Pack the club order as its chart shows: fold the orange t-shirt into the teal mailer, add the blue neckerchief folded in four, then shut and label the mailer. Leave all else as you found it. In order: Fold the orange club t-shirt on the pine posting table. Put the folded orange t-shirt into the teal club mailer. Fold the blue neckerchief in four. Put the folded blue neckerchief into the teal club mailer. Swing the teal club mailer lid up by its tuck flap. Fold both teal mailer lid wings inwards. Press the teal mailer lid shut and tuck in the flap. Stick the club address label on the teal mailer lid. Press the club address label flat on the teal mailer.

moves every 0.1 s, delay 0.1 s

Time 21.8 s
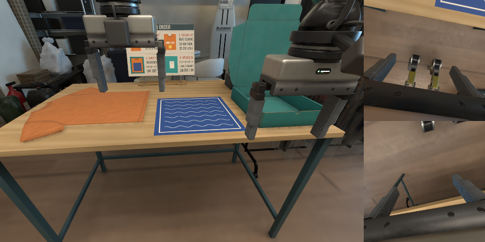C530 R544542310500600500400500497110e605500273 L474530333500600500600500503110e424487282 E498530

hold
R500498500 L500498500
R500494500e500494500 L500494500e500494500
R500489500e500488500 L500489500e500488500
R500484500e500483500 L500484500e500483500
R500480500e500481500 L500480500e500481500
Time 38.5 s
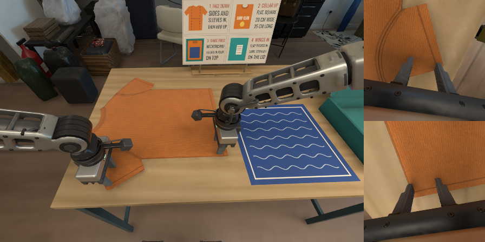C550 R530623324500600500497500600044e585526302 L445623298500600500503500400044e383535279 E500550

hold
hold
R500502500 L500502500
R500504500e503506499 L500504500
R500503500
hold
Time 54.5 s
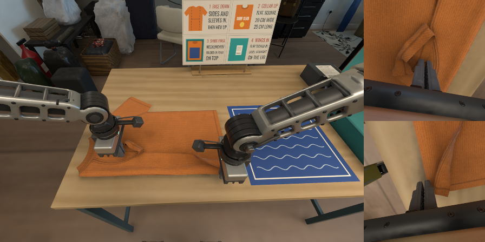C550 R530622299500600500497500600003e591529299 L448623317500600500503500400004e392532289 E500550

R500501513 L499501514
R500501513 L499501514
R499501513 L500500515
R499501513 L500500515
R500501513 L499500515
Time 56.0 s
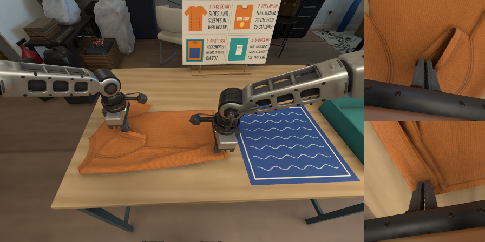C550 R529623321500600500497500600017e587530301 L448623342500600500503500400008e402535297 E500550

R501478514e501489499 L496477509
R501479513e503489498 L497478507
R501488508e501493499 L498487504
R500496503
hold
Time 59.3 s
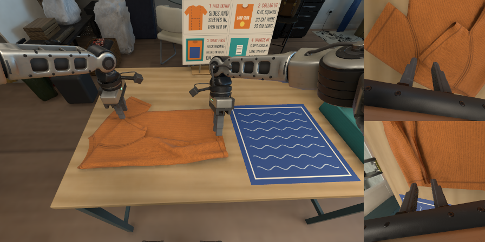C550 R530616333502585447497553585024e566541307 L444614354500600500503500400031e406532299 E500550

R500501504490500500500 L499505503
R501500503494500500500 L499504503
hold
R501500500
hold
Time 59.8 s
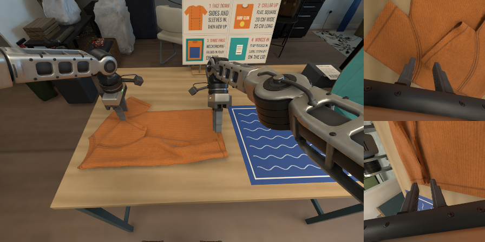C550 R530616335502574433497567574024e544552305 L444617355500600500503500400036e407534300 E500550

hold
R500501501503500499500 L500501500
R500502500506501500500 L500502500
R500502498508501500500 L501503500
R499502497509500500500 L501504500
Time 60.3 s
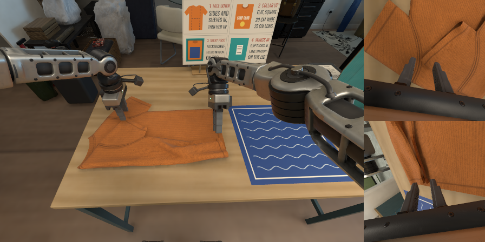C550 R531616335503577436498564577024e553548307 L444617355500600500503500400036e407534300 E500550

R499502497511500501503 L500505500
R499503497512501501500 L500505500499500500500
R499503496513501500500 L501504499
R499505497509500500500 L501505499
R499506498504500501500 L500508500
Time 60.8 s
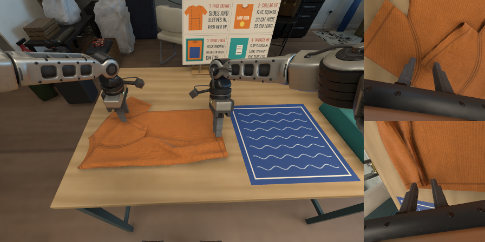C550 R530618333502589455498545589027e570539307 L444620355500600499503499400036e408536300 E500550

R500508498 L499509500
R500509499 L500508500
R500507499 L500506500
hold
hold
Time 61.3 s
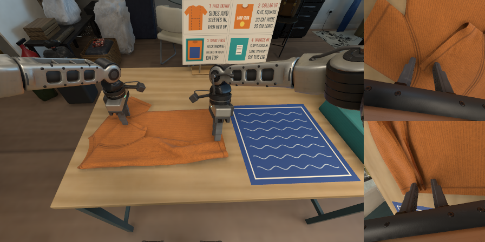C550 R530622332501591458498542591027e571540306 L444624355500600499503500400036e409538300 E500550

R500499500500500500495 L500500500500500500495
R500500499 L500500499
R500501499500500500492 L500500498500500500495
L500500498
R500501499500500500496 L500500497500500500495
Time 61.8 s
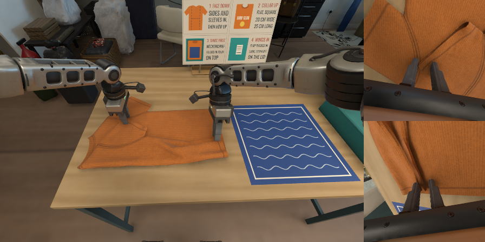C550 R530622332501591458498542591019e572540306 L444624355500600500503500400026e408538300 E500550

L500500497
R500501499500500500496 L500500498500500500495
L500500498
R500501499 L500500497500500500495
L500500497
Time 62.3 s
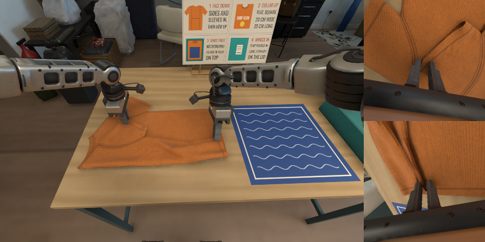C550 R530622332501591458498542591011e572540306 L444624353500600500503500400016e407538300 E500550

R500501499500500500496 L500500497500500500497e499497500
Re498497501 L500500497e500496501
R500500499500500500495 L500500498500500500495
R500500499 L500500498
L500500497
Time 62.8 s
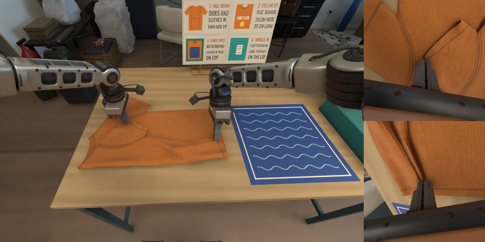C550 R530623331501591458498542591002e571540306 L444624352500600500503500400002e407537299 E500550

hold
hold
hold
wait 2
R500496498501500500500 L500492497
R501492496502500500500 L500484494499500500500
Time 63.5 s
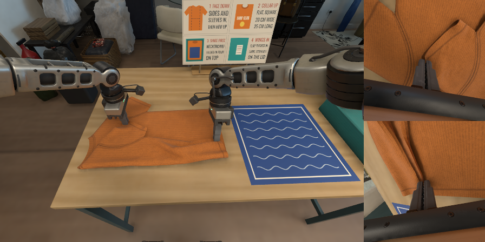C550 R530623331501591458498542591002e572540306 L444624351500600500503500400002e406536299 E500550

R501490496502500500500 L500481493
R500489496502500500500 L501481492499500500500
R500489494502500500500 L501480488498500500500
R501489491503500500500 L501478484
R501489489503500500500 L500477482498500500500
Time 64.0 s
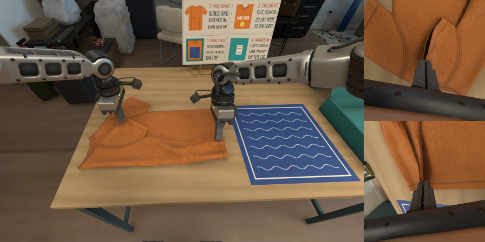C550 R530617328501593462498538593002e577535305 L444613346500600498503498400002e402531297 E500550

R500488489503500500500 L500477481e490485492
R500489490502500500500 L501478481498500500500
R500489490502500500500 L501479481498499500500
R500491488503500500500 L501480478497499500500
R500494485504500500500 L501482475497500500500
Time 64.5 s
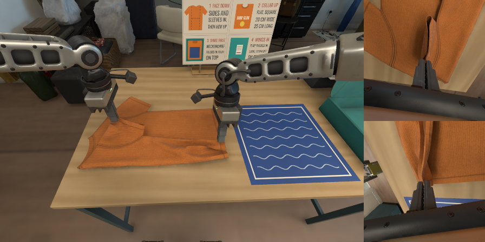C550 R530611322501595468498532595002e583529303 L445600335500600495503495400002e395524291 E500550

R501495484504500500500 L501483474497500500500
R501495485504500500500 L501483474497500500500
R500495486503500500500 L501484474e490491488
R500495485503500500500 L501485474498500500500e492491489
R501498484504500500500 L501489472497500500500e491495489
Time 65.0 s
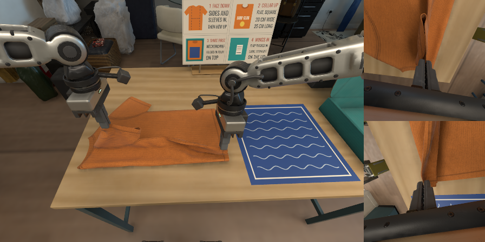C550 R530608314501597474498526597002e588524300 L445591321500600491503491400002e389519285 E500550

R501501483504500500500 L501494470497500500500e491499489
R500502484504500501500 L501496470497500499500e492499489
R500502483503500500500 L500496470497500499500
R500502483503500500500 L501496470497500500500
R501503484504500500500 L501498471497500500500
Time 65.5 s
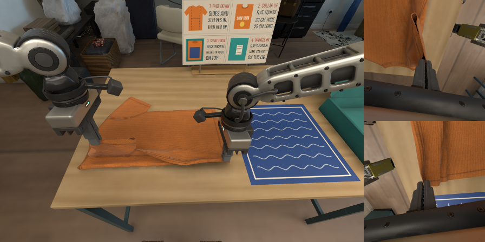C550 R531609305501598481498519598002e592522298 L446588306501599487503487401002e384518278 E500550

R501505484504500500500 L501501472497500500500
R500508484503500500500e500499500 L501505473497500500500
R500509484503500500500 L501508474497500500500
R501509484503500500500 L501508474497500500500
R500509484503500500500 L501507474e496502494
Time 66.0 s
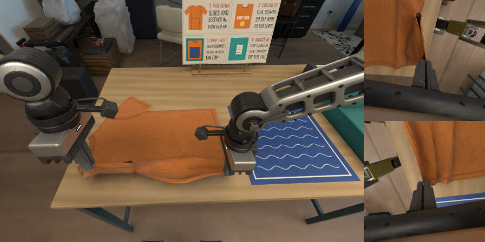C550 R531612296501599488498512599002e593521297 L446589291500598482503482402002e381520273 E500550

R501508485503500500500 L501506476498500500500e497501495
R500505491 L500504485
R500502497
hold
hold
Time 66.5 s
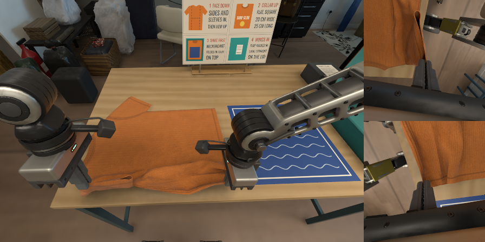C550 R531615290501600491498509600002e593523298 L446591281500598479503479402002e379521271 E500550

hold
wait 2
R500501497 L501506493498500500500
R500503495 L501511487496500500500
R500504494 L501513485496500499500
R500503493e503509499 L500513485496500499500
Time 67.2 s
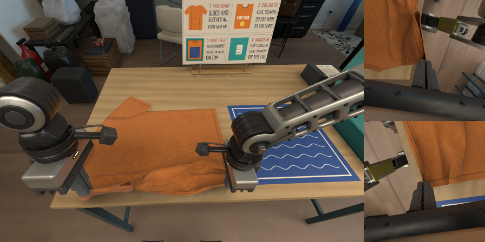C550 R531616289501600491498509600002e593524298 L447595277501597476503476403002e379522272 E500550

R500503493e505512498 L500513485496500500500
R501504494e504511498 L501513485496500500500
R501504495 L501515486496500500500
R500503494498500500500 L500516486495500500500
R500503495 L500516487495500500500
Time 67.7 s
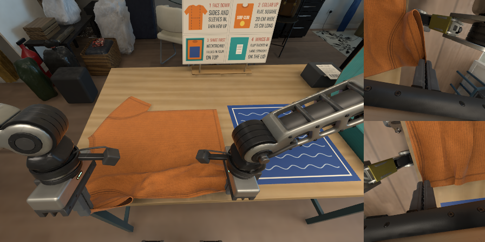C550 R531617285501600491498509600002e594528297 L447602269501595468503468405002e379526273 E500550

R500504495498500500500 L500517487495500500500
R500504494497500500500 L501517487494500500500
R500504495 L500515488495500500500e501514501
R500502497499500500500 L500509493497500499500
hold
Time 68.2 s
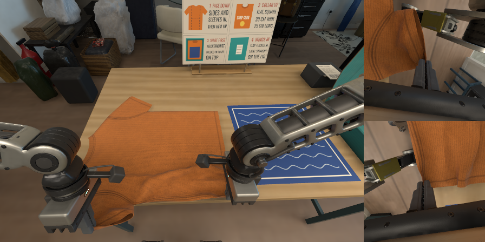C550 R531620283501599487498513599002e594530298 L447611263501592460503460408002e380533275 E500550

L500500500500500500500
hold
hold
R500496503498500500500 L500490507
R500492506496500500500 L500480515
R500490508496500500500 L500477517
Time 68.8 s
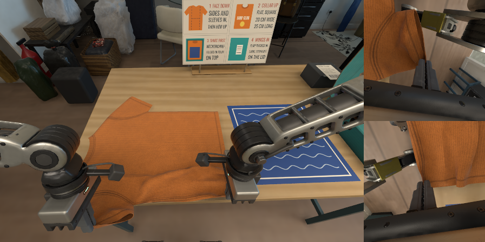C550 R531619283501599484498516599002e594530298 L447609264501591459503459409002e380533274 E500550

R500491507495500500500 L499478517
R500491508495500499500 L499481521499500500500
R500492510495500499500 L499483524498500500500
R499492510494500500500 L499483525497500500500
R500493510494500500500 L499484525497500500500
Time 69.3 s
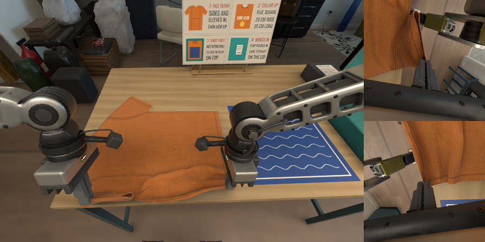C550 R531614288501597476498524597002e594527297 L447598274501591458503458409002e381528275 E500550

R500494511495500500500 L499489526498500500500
R499496512495500500500 L499493528498500500500e509494512
R499497512494500500500 L499494528498500500500e509494512
R500497512494500500500 L499496528498500500500e511496513
R500499512494500500500 L500500528497500500500
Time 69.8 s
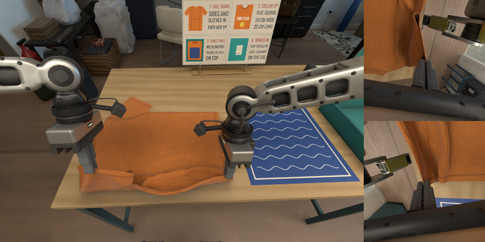C550 R531611294501593464498536593002e593528298 L446592291502588453503453412002e385525280 E500550

R500501513494500500500 L499503528497500500500
R500502513494500500500 L499506528497500500500
R499502512495500500500e491502505 L499507527497500500500
R499504512495500500500 L499511527497500500500
R500505511495500500500 L499515526497500500500
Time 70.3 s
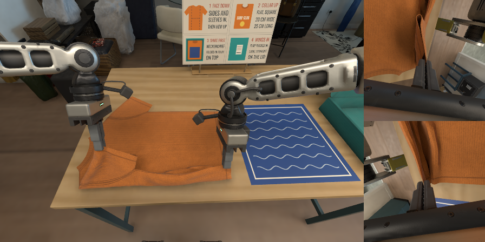C550 R531612301501589455498545589002e590530300 L446595306502585448502448415002e392526289 E500550

R500506511494500500500 L499517525497500500500
R500506511494500499500 L499517524497500500500
R499507509494500499500 L499520521497500500500
R500508508495500500500 L499522518497500500500
R500508508495500500500 L500522517497500501500
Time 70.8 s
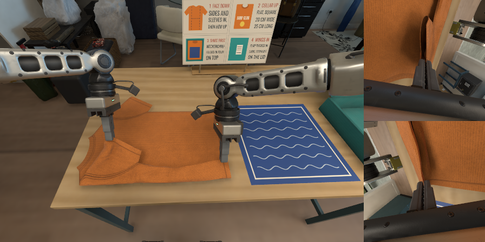C550 R531615307502583445498555583002e584535303 L445605319502582442502442418002e402533297 E500550

R500508507494500500500 L500522516497500500500e523514512
R500508505494500500500 L500521512497500500500
R500507503495500500500 L499520509497500500500
R500507503495500500500 L499519507497500500500
R500507503495500499500 L500517506497500500500
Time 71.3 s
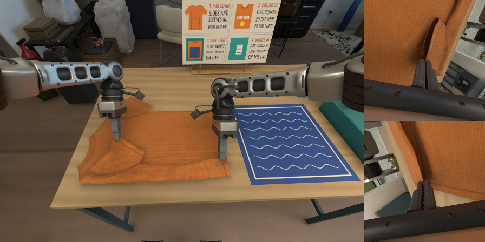C550 R531619310502577436498564577002e578541304 L445616326502578437502437422002e414541302 E500550

R500505501496500500500 L500510504
R500501500499500500500
L500500500
hold
hold
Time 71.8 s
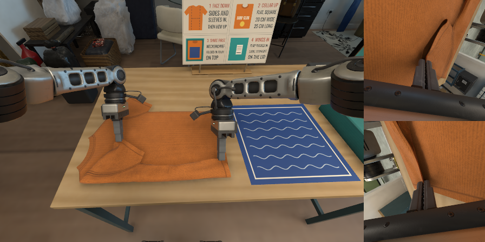C550 R531621311502575433498567575002e575543305 L445620328502577436502436423002e419546303 E500550

L500500501
R500501501 L500500504
L500501508501500500500
R500501501 L500501509
L500501509502500500500
R500501502 L499501509
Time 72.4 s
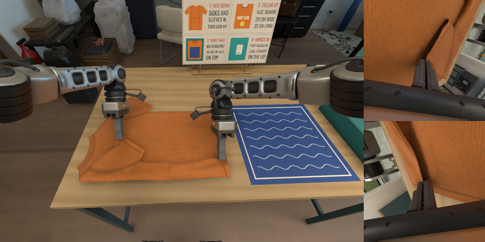C550 R531621311502575433499567575002e575544305 L445620330502577437502436423002e421547304 E500550

L499501509501500500500
L500501505
hold
hold
hold
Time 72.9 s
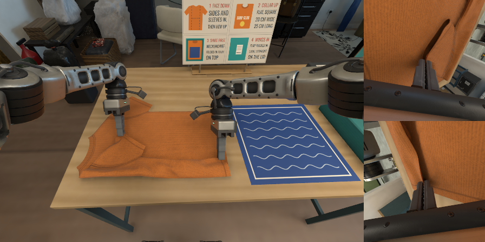C550 R531621312502575433498567575002e574544305 L445621334502578438502438422002e425548305 E500550

hold
R500499499500500500510 L500499499500500500510
R500497498500500500514 L500498498500500500514
R500497497 L500497497
R500497497500500500508 L500497496500500500508
R500497497 L500497496
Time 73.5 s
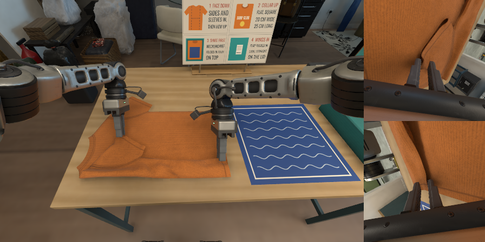C550 R531620311502575433499567575024e575543305 L445620333502579438502438422024e423547305 E500550

R500497498 L500497498
R500496503504500500500 L500495503503500500500
R500494509508500500504 L500493508505500500504
R499492512510500501500 L500491510506500500500
R499492511510500501500 L500491510506500501500e496488500
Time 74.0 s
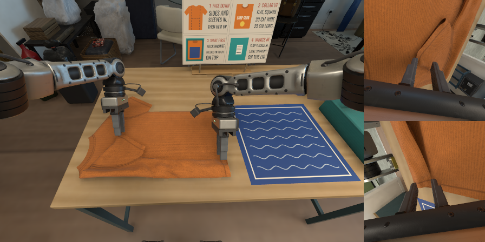C550 R531618312502580440498560580028e578540305 L445617334502582442502442418028e420544304 E500550

R500491508511500500500 L499490508509500501500e488482498
R500490505513500500500 L499490505511500500500
R500489504513500500500 L500489503512500500500
R500488504513500500500 L501488504513500500500
R500488504513500501500 L500487504513500500500
